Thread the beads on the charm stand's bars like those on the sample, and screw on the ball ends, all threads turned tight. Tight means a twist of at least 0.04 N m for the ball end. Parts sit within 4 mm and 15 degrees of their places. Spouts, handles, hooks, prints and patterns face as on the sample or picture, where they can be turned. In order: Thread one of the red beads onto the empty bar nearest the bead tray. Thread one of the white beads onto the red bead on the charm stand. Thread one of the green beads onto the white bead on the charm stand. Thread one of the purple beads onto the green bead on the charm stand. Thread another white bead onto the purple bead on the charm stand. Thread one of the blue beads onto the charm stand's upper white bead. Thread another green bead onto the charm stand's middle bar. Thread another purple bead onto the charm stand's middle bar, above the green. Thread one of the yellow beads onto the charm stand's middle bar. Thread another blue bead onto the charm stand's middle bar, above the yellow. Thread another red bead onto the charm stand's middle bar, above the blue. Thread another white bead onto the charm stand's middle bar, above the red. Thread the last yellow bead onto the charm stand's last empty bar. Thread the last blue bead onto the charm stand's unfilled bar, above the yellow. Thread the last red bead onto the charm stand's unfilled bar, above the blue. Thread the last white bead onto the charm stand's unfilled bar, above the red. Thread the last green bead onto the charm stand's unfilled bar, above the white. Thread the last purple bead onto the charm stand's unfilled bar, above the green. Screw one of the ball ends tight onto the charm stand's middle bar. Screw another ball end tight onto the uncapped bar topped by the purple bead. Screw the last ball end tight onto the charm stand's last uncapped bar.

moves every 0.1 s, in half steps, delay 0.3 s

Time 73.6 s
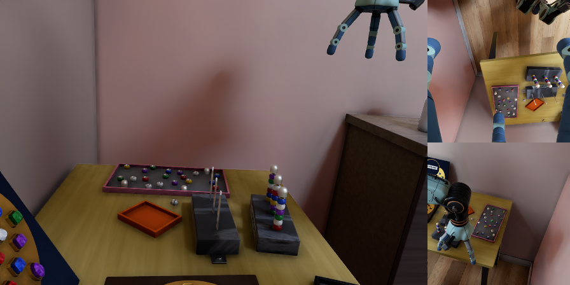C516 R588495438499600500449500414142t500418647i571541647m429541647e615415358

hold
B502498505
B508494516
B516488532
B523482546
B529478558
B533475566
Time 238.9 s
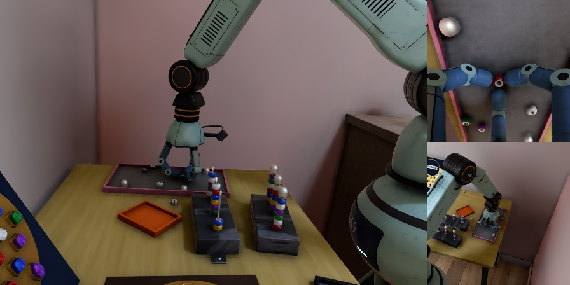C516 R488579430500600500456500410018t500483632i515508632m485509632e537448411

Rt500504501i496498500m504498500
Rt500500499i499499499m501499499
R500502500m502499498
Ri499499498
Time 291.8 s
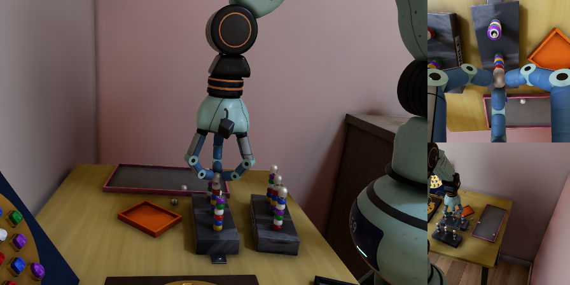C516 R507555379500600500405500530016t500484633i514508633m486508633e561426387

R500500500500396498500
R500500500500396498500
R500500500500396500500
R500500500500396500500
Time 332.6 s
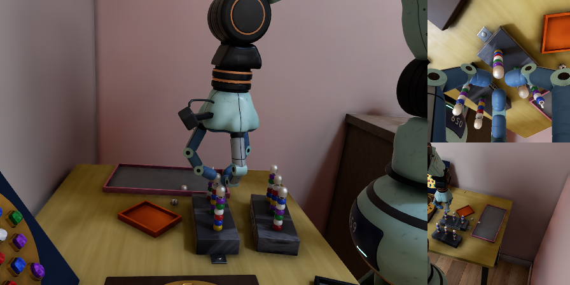C516 R508551366500600499448501585018t500483632i515508632m485509632e564424383

R500498500500396498500
R500498500500396500500
R500496500500394500500
R500496500500402500500
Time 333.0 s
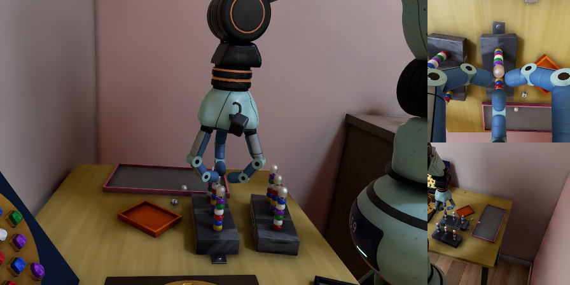C516 R508550366501600500403501523018t500483632i515508632m485509632e564424383

R500498500500438500500
R500500500
hold
hold
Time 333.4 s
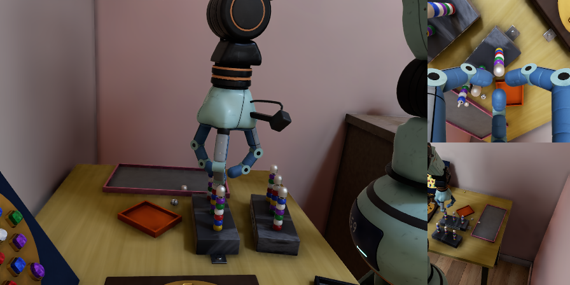C516 R508550366500600500412500452018t500483632i515508632m485509632e564424383

R493500520498488500500
R483500541496476499500
R477500557496470499500
R476500561496466501500
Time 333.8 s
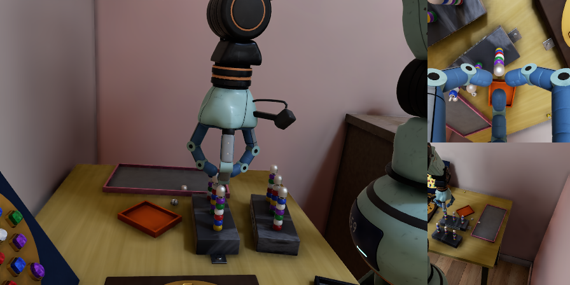C516 R508550366500600500415500448018t500483632i515508632m485509632e564424384

R476502561494464501500
R474504564494462501500
R474506562495464503500
R475508559495464503500
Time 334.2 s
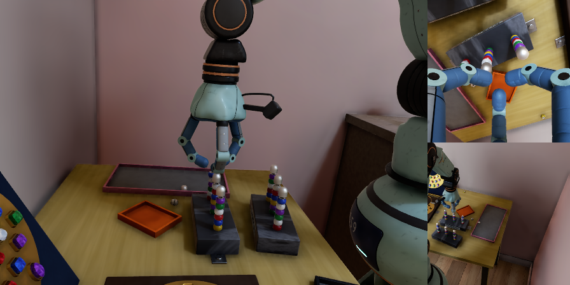C516 R503550378501600496429498429018t500483632i515508632m485509632e562425389

R477512559497462503500
R479516557497462505500
R478524555495464505500
R480530552495464503500
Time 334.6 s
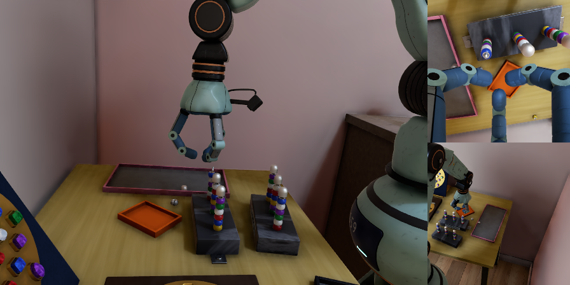C516 R498551392500600492452493413018t500483632i515508632m485509632e557428394

R481538548495464505500
R484548543495464505500
R485556541495464505500
R486560536495466505500
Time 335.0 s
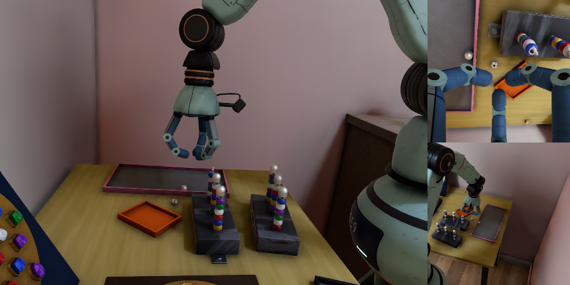C516 R493557403500599488478488403018t500483632i515508632m485509632e550433400

R490556525497476505500
R495546514499488504500
R499526504
hold
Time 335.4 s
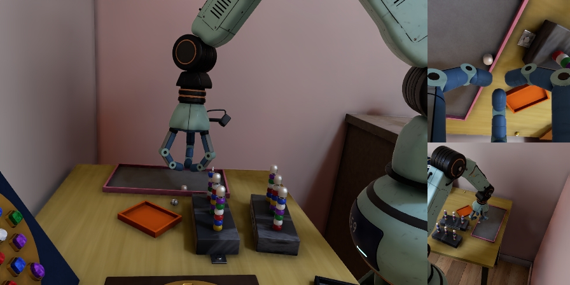C516 R490569412500599484503484401018t500483632i515508632m485509632e542442406

R500500500500500500500
hold
hold
R500510500
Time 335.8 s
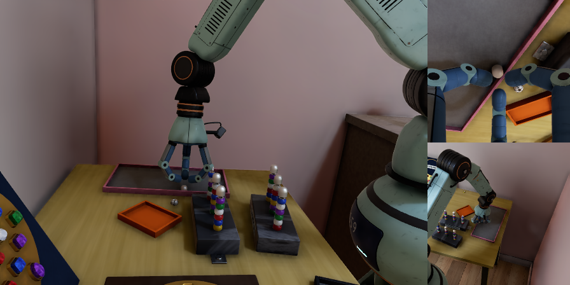C516 R489574413499599484507484402018t500483632i515508632m485509632e540444407

R502520501
R500522502
R500518500
R500510498
hold
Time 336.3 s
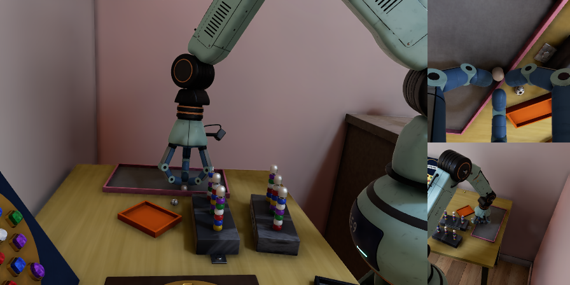C516 R490577413499599484507484402018t500483632i515508632m485509632e538446408

hold
Rt500505500i496498500m504497500
hold
Rm504497500
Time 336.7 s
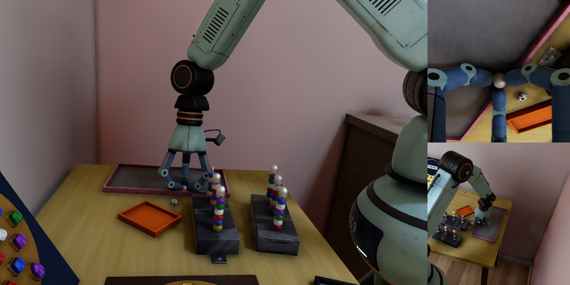C516 R489579413499599484507484402018t500483632i515508632m485509632e538446408

Rt500504500i496498500m504497500
Rt500504500i496498500m504498500
Rt500499500i499500500m501499499
Rt500500498i498499498m503499497
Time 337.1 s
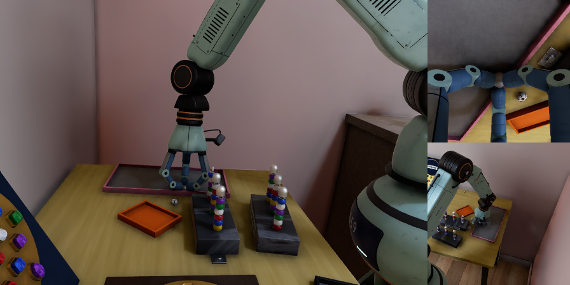C516 R489579413499599484507484402010t500488632i511507632m489506633e538446408

hold
R500502500t500501499
Rm502499499
hold
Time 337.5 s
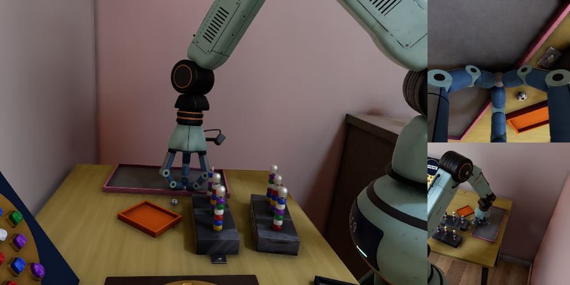C516 R489579413499599484507484402010t500487632i511506632m489506633e538446408

R500498500500498500500
R503482497500492502500
R506462492502484501500
R509456487503474503500
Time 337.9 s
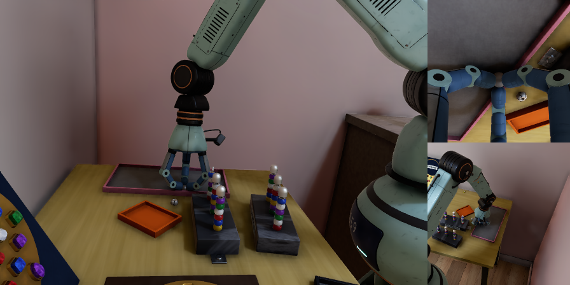C516 R489578413499599484507484402010t500487632i511506632m489506633e538446408

R511458485505466505500
R512460483505464505500
R512462483505464505500
R512464483505464503500
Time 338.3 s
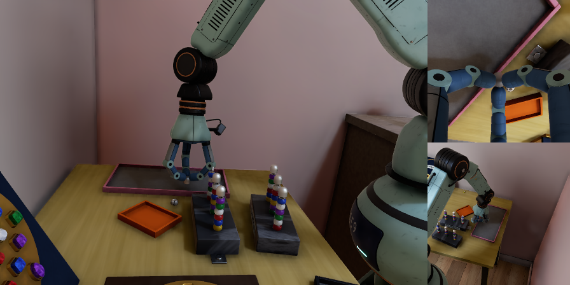C516 R491570411499599486526487404010t500487632i511506632m489506633e543440405

R512464483505464503500
R514464482505464503500
R514466482505464503500
R514466480505464503500
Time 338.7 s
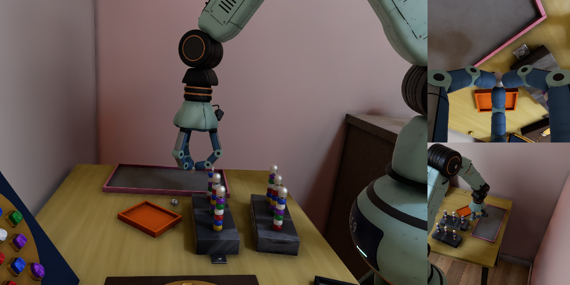C516 R494562407499600490551492414010t500487632i511506632m489506633e549434401

R514468480504464501500
R514468480504462501500
R514470480504462501500
R517472477504464501500
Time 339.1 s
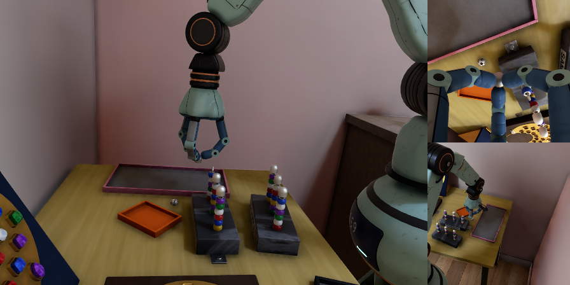C516 R497554403499600494573496431010t500487632i511506632m489506633e556429397

R519478477504464501500
R520488472504464501500
R522498470504466499500
R517510475502472500500
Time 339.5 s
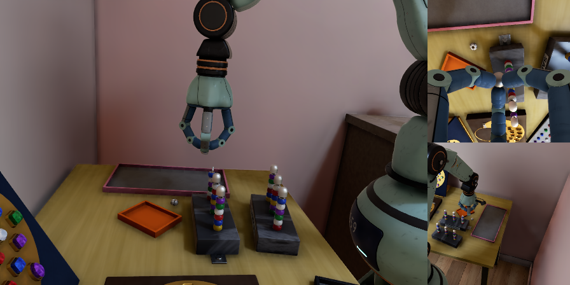C516 R501549398499600497589499454010t500487632i511506632m489506633e562425394

R512520483502480500500
R506516492
R503506497500498500500
hold
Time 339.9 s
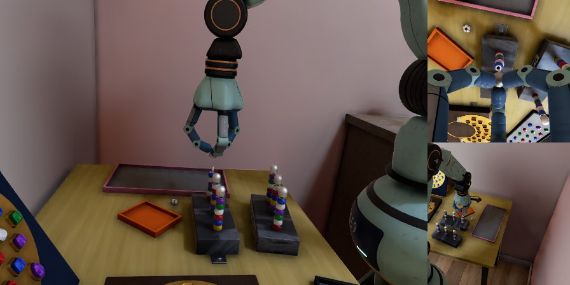C516 R505550393500600500597500474010t500487632i511506632m489506633e564424392

R500500500
hold
R498504500
R500508498
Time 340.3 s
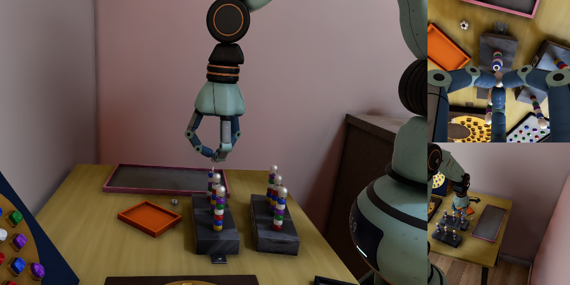C516 R505551392500600500597500475010t500487632i511506632m489506633e563424392

R500510498
R500512498
R500510500
R500508500
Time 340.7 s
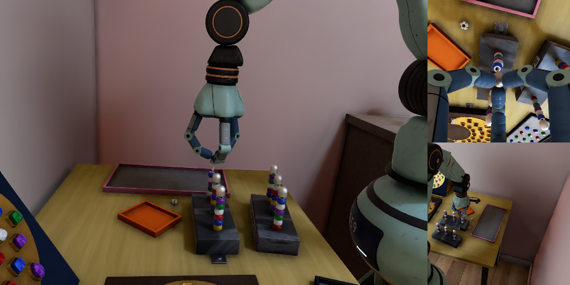C516 R505552392500600500597500475010t500487632i511506632m489506633e562425392

R500508500
R500508500
R502508500
R500500500
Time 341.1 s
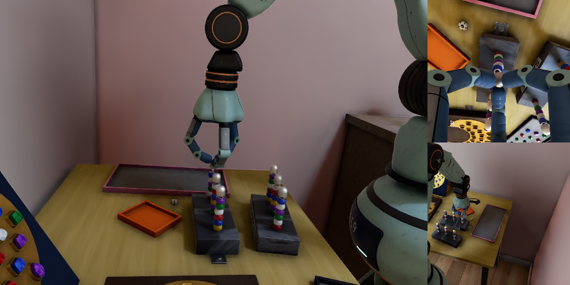C516 R505555392499600500597500475010t500487632i511506632m489506633e561426392

hold
hold
hold
hold
hold
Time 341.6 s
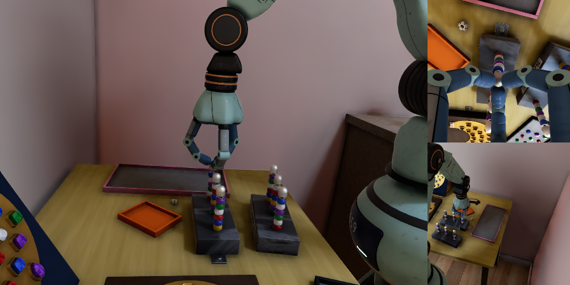C516 R505555392500600500597500475009t500487633i511506632m489506632e560426392

R502500500500546500500
R502500500500592500500t500503498i498499499m503499498
R502500500500608500500
R502500500502608500500
R501500498502610500500
R501500498500610502500i498499499
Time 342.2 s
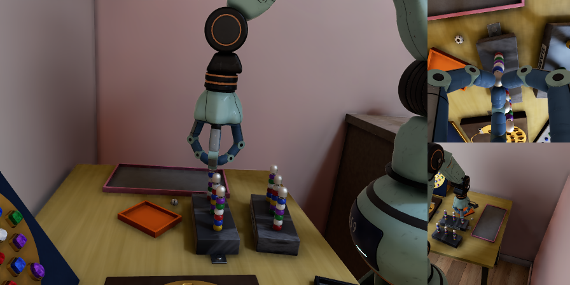C516 R505555392500600500570500428009t500487633i511506632m489506632e561426392

R501500498500610502500
R501500498500610500500m503498498
R501500498500610500500
R501500498500610500500
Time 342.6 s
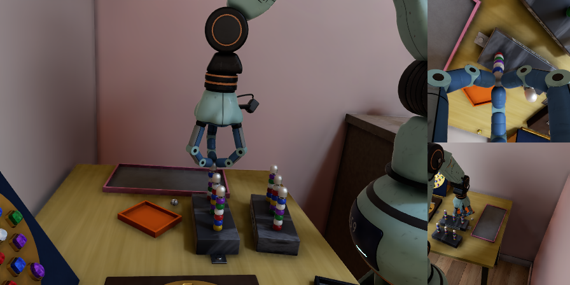C516 R505555392499600501495501400009t500487633i510506632m489506632e561426391

R501500498500612500500
R501502498500612500500
R501502498500612500500
R501502498500610500500
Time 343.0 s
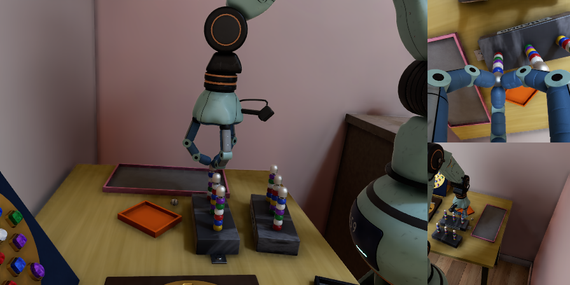C516 R505555392500600501423500437009t500487633i510505632m489506633e560426391

R500502500500610500500
R500502500500610500500
R500502498500610500500
R500502498500610500500
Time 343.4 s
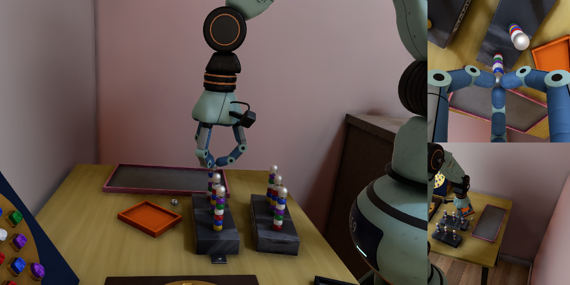C516 R504555392501600500403501525009t500487632i510506631m489507633e560426392

R502502500500610502500
R502502500500612502500
R502502500500610500500i499499500
R500502500500608500500
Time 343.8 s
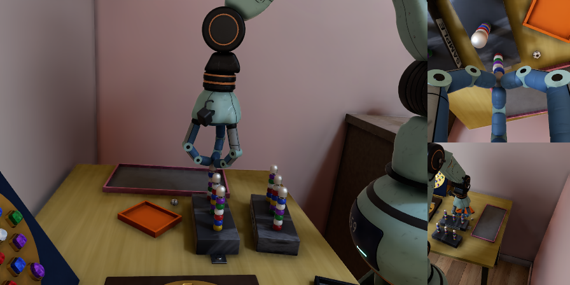C516 R504555392500600500445500583009t500488632i510506632m489507633e560426392

R502502500500608500500m503495497
R502502500500612500500
R502502500500610500500i499500500
R502502500502610500500
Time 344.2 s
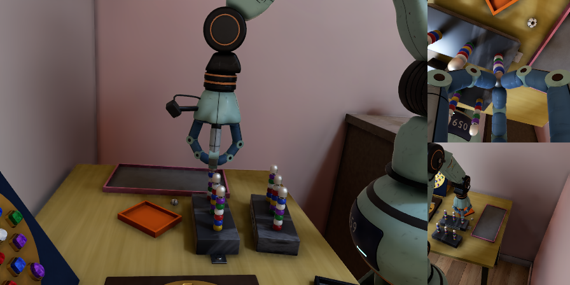C516 R505555392500600499524501597009t500488632i510506632m489507632e560426392

R502502500502610500500
R502502500500602500500
R502502500500562500500
R500502500500522500500
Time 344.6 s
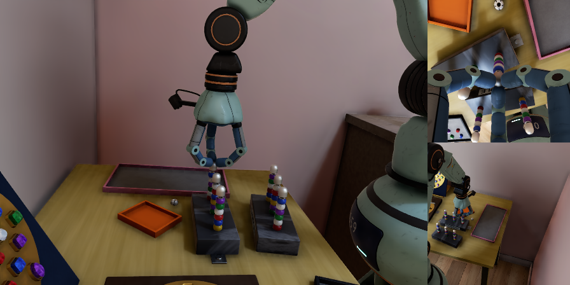C516 R505555392500600500588500547008t500488632i511505632m489506632e560426392

hold
hold
Rt500501499m501499499
Rt500501500i500499500m501500500
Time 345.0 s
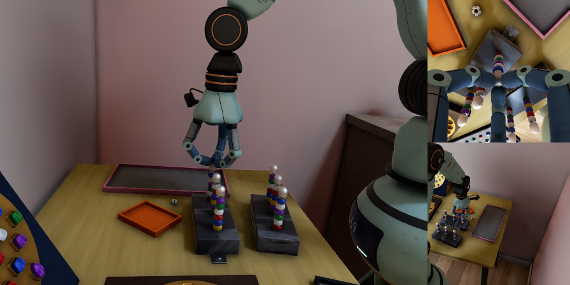C516 R505555392500600500598501520008t500487632i511506632m489505632e561426392

Rt500498500i502501500m498501500
Rt500497500
hold
R500500500i502502500m498501500
R500498500500476500500m498501500
R500498500500432500500m499501501
R500500500500400500500t500500501m499501501
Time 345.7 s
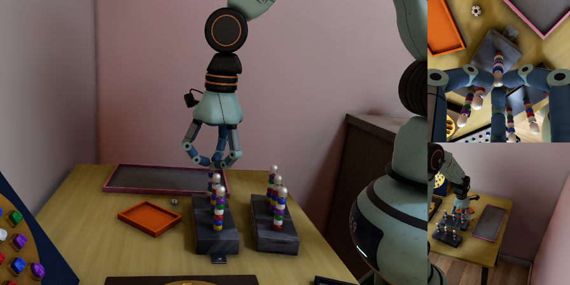C516 R505555392500600500598500521013t500484632i513507632m488506632e560426392

R500500500500390500500
R500500500500388500500
R500500500500388500500
R500500500500390498500
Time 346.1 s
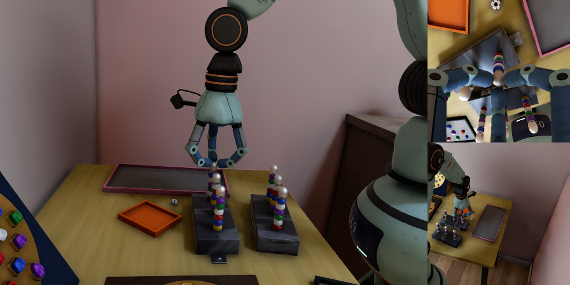C516 R505555392500600500566500575015t500484633i514508632m486507633e561426392

R500500500500390498500
R500502500498390500500
R500502500498390500500
R500500500500390498500
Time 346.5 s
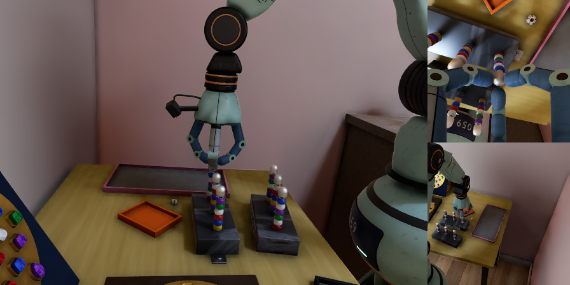C516 R505555392500600500488500599015t500484633i514508632m486508633e560426392

R500500500500390498500
R500500500500388500500
R500500500500390500500
R500500500500390500500
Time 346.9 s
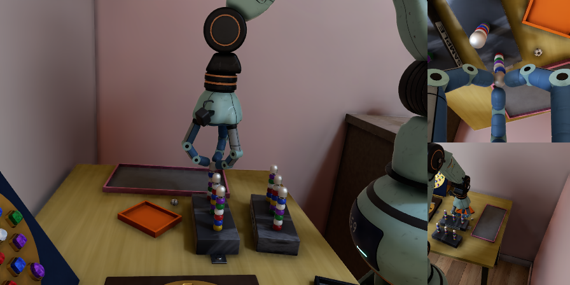C516 R505555392501600500418501557015t500484633i514508632m486508633e560426392

R500500500500390500500
R500500500500390498500
R500500498500388498500
R500500498500390500500
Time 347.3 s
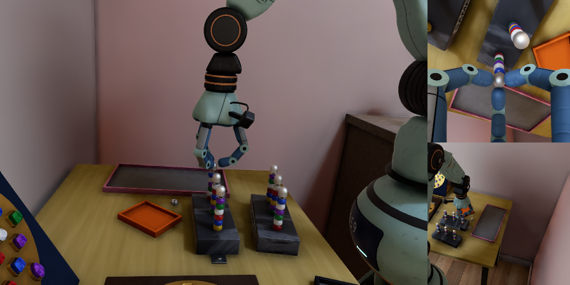C516 R505555392500600500402500478015t500484633i514508632m486508633e560426392

R500500500500390500500
R500500502500390500500
R500500500500390498500
R500500500500390498500
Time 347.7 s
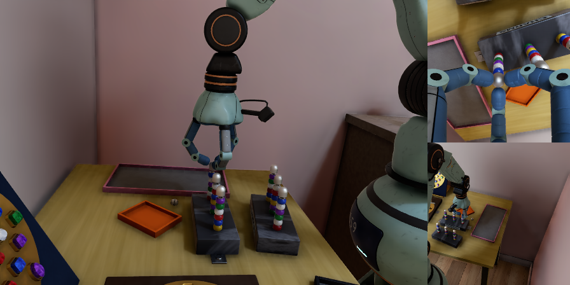C516 R505555392500600501451501413015t500484633i514508632m486508633e560426392

R500500500500392500500
R500500500498390500500
R500500500500390500500
R500500500500390500500
